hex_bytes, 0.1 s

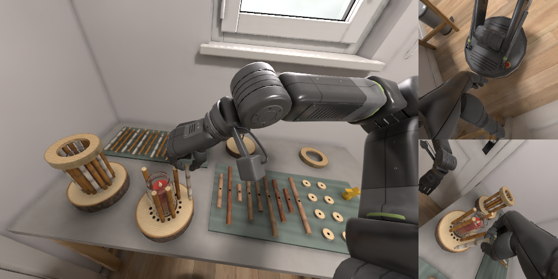R -33 279 222, -3 98 19, -100 -3 -1, 0, tips 16 36 124, 16 58 125, 7 45 63, -10 42 56, -22 42 51. L -298 632 -64, -48 88 -4, -88 -48 2, 96, tips 15 12 123, 21 -106 124, 4 -106 125, -13 -107 122, -28 -104 102. Base. Head -24 32. Camera 1271, 4 65 76, 100 -7 0

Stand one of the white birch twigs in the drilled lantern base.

84D82C8097E4800806FFF800800800800800800800800800800800800800800800800800800800800800000800800800800800800800800800800800800800800800800800800800800
